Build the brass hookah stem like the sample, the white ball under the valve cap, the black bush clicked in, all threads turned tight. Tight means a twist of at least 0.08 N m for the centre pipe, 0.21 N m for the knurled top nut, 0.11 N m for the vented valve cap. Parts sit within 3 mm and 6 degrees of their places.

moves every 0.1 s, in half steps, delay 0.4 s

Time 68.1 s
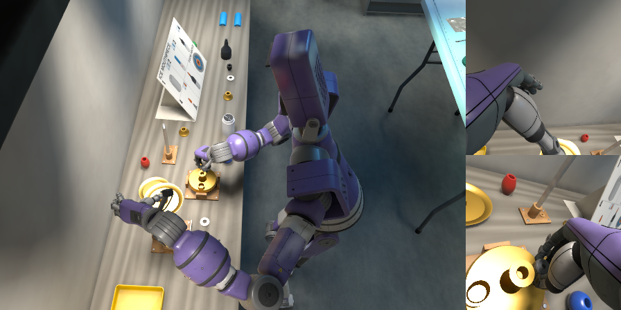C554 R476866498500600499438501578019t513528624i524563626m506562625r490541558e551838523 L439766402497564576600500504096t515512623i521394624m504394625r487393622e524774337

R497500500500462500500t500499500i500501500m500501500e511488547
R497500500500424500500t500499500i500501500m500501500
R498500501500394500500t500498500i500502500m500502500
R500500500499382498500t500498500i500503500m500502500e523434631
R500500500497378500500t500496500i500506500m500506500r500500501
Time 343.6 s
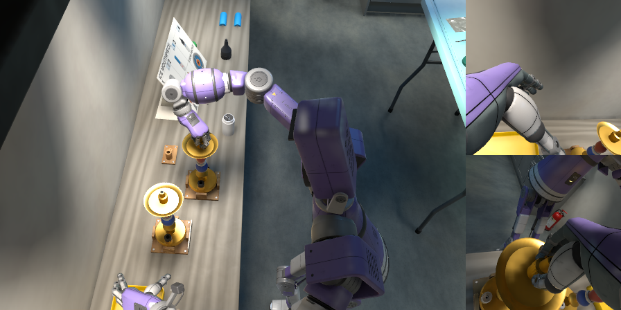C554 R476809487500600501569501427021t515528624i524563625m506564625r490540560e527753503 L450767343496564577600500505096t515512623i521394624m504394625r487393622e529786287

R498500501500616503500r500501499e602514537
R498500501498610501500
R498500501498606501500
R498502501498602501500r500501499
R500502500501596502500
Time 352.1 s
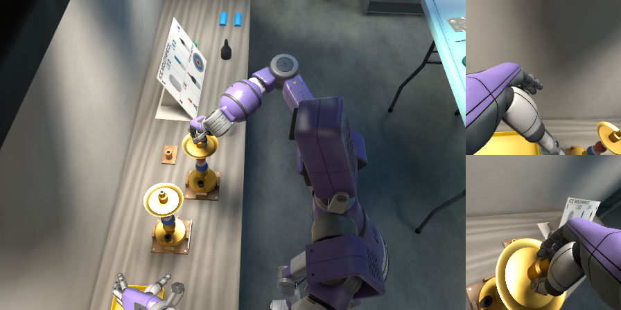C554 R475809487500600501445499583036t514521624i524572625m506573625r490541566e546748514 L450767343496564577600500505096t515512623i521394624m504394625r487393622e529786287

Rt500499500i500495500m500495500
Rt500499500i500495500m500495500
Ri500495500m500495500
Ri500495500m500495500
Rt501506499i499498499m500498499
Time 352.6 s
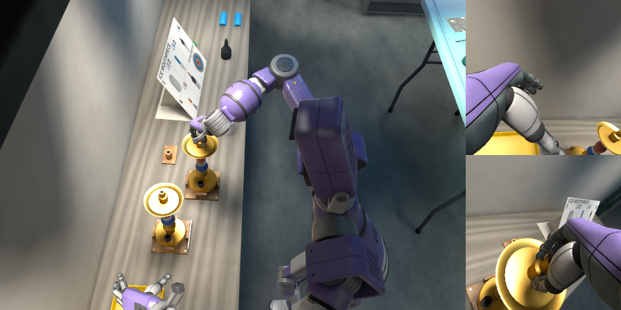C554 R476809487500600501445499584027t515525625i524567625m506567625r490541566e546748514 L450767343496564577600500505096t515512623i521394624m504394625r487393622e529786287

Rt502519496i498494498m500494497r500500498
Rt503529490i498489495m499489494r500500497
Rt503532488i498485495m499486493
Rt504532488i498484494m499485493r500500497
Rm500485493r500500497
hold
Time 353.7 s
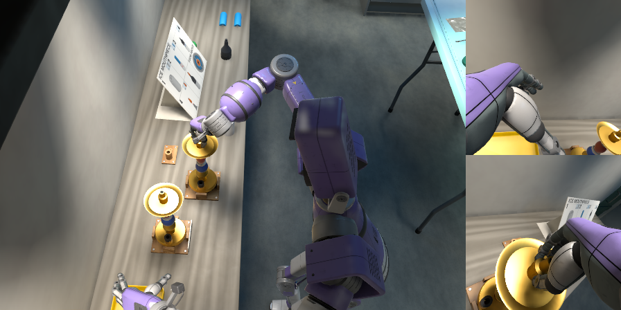C554 R476809487500600501446499584020t514527624i525562625m506562625r490541561e546748514 L450766343496564577600500505096t515512623i521394624m504394625r487393622e529786287

R504500502500564500500t509527491i498490496r500501498e457492470
R506500501499566498500t511529490i498489496m498482492
R506500501499566498500t514531489m499480491r499501499
R504500499500566500500t515531489
R504502499500564500500t517530489e470488470
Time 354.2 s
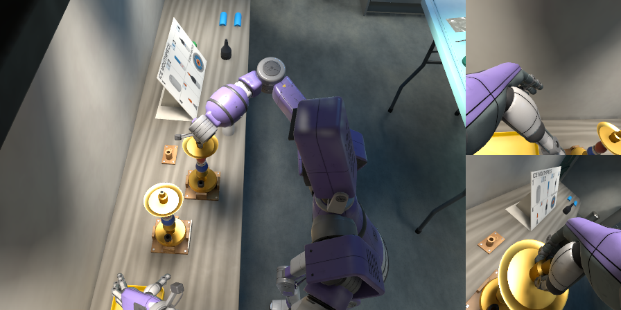C554 R475809487499600501495499600019t509527624i523559624m507564626r490542557e535746508 L450767343496564577600500505096t515512623i521394624m504394625r487393622e529786287

R504500499500544500500t519530489
R504500499500522500500
Rt521530489i496490496m498479490
hold
Rt519526490i497491496m498481491
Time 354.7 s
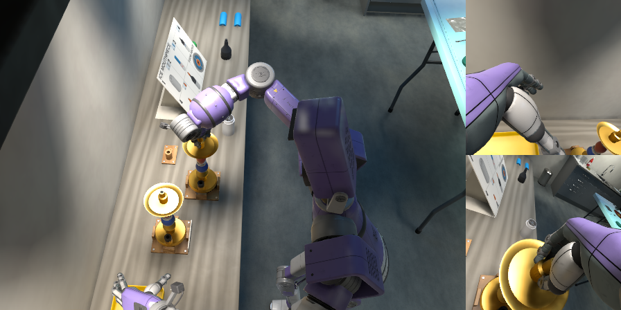C554 R475809487500600501548499587018t505529623i525557624m507565626r489543556e526746501 L450766344496564577600500505096t515512623i521394624m504394625r487393622e529786287

Rt509511498i499496499m499492497
Rt499500500i500501500m501500500
Rt500499500m501501500
Rt500498500i500502500m500501500
Rt501498500i499502500m500502500
R503500500t501496500i500504500m500504500
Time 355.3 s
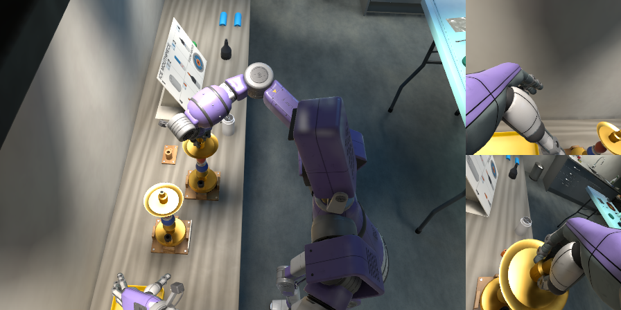C554 R475809487500600501552499585018t506528623i526558624m507566626r489543556e525745499 L450767343496564577600500505096t515512623i521394624m504394625r487393622e529786287

R500480500t505492500i499512499m500509499r500498505
R500454500t507488501i499520500m499512499r501497506e509476498
R504438499t507485501i498520500m499515499r501498508e514458495
R514436499t505485501i499517501m499515500r501499506e519450495
R533448497r500500504
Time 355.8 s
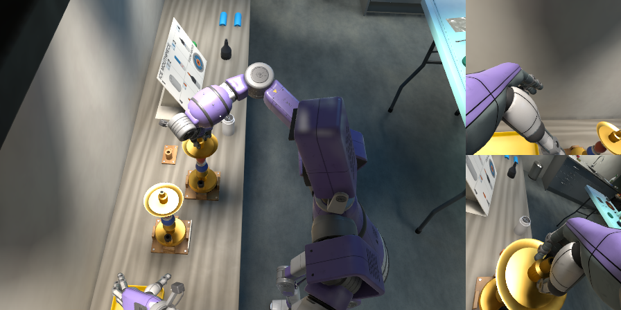C554 R476809487500600501553499585027t506524623i526563625m508569626r489543556e525745500 L450767343496564577600500505096t515512623i521394624m504394625r487393622e529786287

R555458496i500505500e541472521
R570472496t501498500m500501500e552476528
R576482497r500500501e552478525 Le504496499
R572488498e550482522
R559494498e542488518
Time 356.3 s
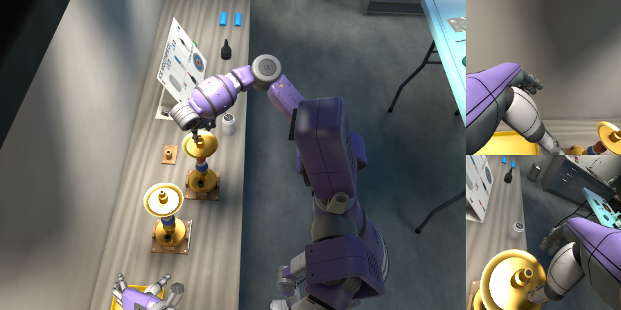C554 R480794487500600501553499585069t514505625i524589626m506589626r490540565e530736500 L450767343497564577600500505096t515512623i521394624m504394625r487393622e529786287

R536494498e525492509
R514496499
hold
hold
hold
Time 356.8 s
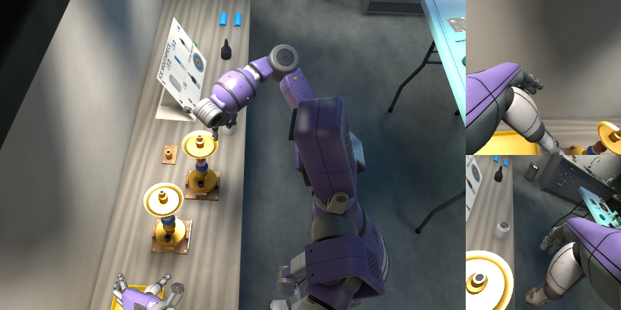C554 R497790486499600501552500585071t515504625i524590625m506589626r490540566e542731506 L450767343496564577600500505096t515512623i521394624m504394625r487393622e529786287

hold
hold
hold
hold
hold
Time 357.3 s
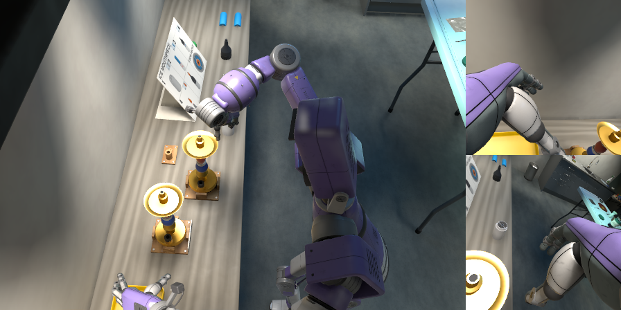C554 R498790486500600501553499585071t515504625i524590625m506589626r490540566e544731506 L450767343496564577600500505096t515512623i521394624m504394625r487393622e529786286

hold
hold
hold
hold
hold
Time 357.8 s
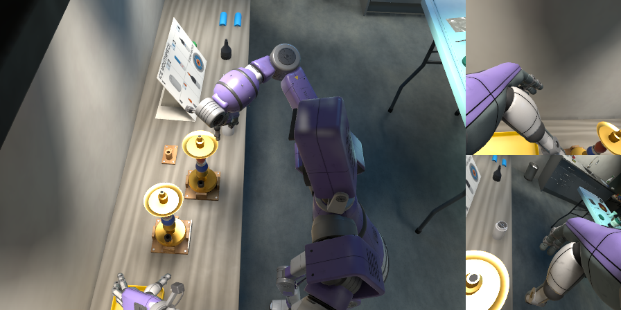C554 R498790486500600501553499585071t515504625i524590625m506589626r490540566e544731506 L450767343496564577600500505096t515512623i521394624m504394625r487393622e529786286

done
